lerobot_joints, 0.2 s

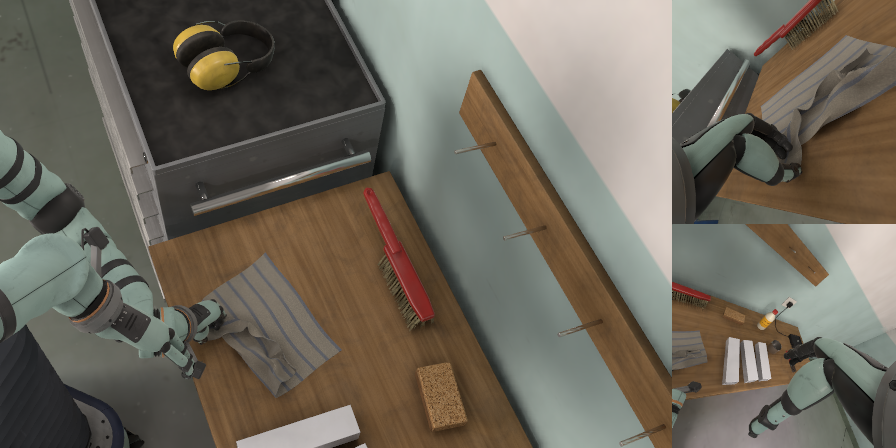R joints 128 26 -103 92 -111 75 -106, 460 79 1214, 0 0 -100, 100 0 0, 81, tips 13 -10 103, 18 89 104, 3 90 105. L joints 17 14 -24 88 31 -133 149, 420 263 833, 0 1 -100, -19 -98 -1, 17, tips 13 -24 105, 17 -55 105, 3 -53 105. Torso joints 364. Camera 760 -220 2244, -13 48 -87, 92 38 7
{"right_j1.pos": 128.4, "right_j2.pos": 25.6, "right_j3.pos": -102.7, "right_j4.pos": 92.3, "right_j5.pos": -111.4, "right_j6.pos": 75.2, "right_j7.pos": -106.5, "right_grip.pos": 100, "right_thumb_x.pos": 12.6, "right_thumb_y.pos": -10.3, "right_thumb_z.pos": 103.3, "right_index_x.pos": 17.8, "right_index_y.pos": 89.0, "right_index_z.pos": 104.3, "right_middle_x.pos": 3.4, "right_middle_y.pos": 89.6, "right_middle_z.pos": 105.3, "left_j1.pos": 17.1, "left_j2.pos": 14.1, "left_j3.pos": -24.4, "left_j4.pos": 88.2, "left_j5.pos": 31.1, "left_j6.pos": -133.0, "left_j7.pos": 149.2, "left_grip.pos": 22, "left_thumb_x.pos": 13.0, "left_thumb_y.pos": -24.4, "left_thumb_z.pos": 104.5, "left_index_x.pos": 17.4, "left_index_y.pos": -55.4, "left_index_z.pos": 104.9, "left_middle_x.pos": 3.4, "left_middle_y.pos": -53.4, "left_middle_z.pos": 105.0, "t1.pos": 363.7}

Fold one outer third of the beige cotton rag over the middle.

{"right_j1.pos": 128.4, "right_j2.pos": 25.6, "right_j3.pos": -102.7, "right_j4.pos": 92.1, "right_j5.pos": -111.3, "right_j6.pos": 75.2, "right_j7.pos": -106.7, "right_grip.pos": 100, "right_thumb_x.pos": 12.6, "right_thumb_y.pos": -10.3, "right_thumb_z.pos": 103.3, "right_index_x.pos": 17.8, "right_index_y.pos": 89.0, "right_index_z.pos": 104.3, "right_middle_x.pos": 3.4, "right_middle_y.pos": 89.6, "right_middle_z.pos": 105.3, "left_j1.pos": 17.1, "left_j2.pos": 14.6, "left_j3.pos": -24.3, "left_j4.pos": 87.8, "left_j5.pos": 31.4, "left_j6.pos": -132.0, "left_j7.pos": 148.7, "left_grip.pos": 13, "left_thumb_x.pos": 13.0, "left_thumb_y.pos": -28.4, "left_thumb_z.pos": 104.5, "left_index_x.pos": 17.4, "left_index_y.pos": -51.9, "left_index_z.pos": 105.3, "left_middle_x.pos": 3.4, "left_middle_y.pos": -48.3, "left_middle_z.pos": 105.0, "t1.pos": 363.6}
